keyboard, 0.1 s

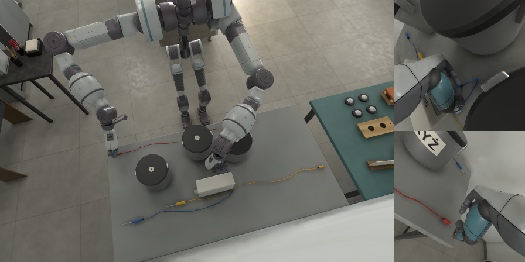R -569 1236 471, -31 94 -11, 22 -4 -98, 11, tips 24 36 133, 26 81 136, 8 55 93. L 77 1258 355, 49 85 -17, 86 -45 22, 1, tips 23 -41 133, 27 -68 136, 9 -56 78. Base. Camera 1305, -4 90 43, 100 5 0

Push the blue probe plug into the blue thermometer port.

R> x1 L> x1
